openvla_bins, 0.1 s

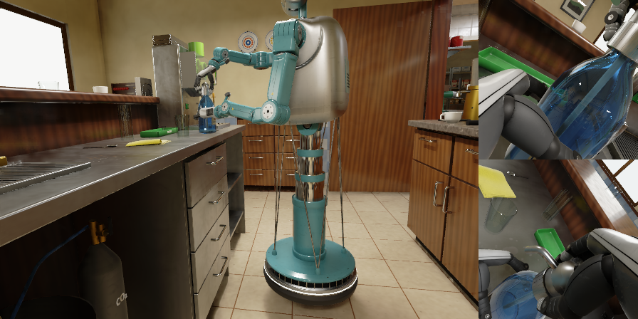R -179 -358 1471, 4 98 18, -92 10 -37, 36, tips 14 19 124, 22 71 125, 4 70 125. L -175 -231 1489, -14 8 99, 99 -6 15, 91, tips 15 8 124, 21 -99 126, 4 -96 125. Base. Camera 1026, -4 -98 -18

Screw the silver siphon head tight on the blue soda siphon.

128 128 128 128 139 130 57 128 128 128 128 128 128 128 128 128 128 128 128 128 128 128 199 128 128 128 128 128 128 128 128 128 128 128 128
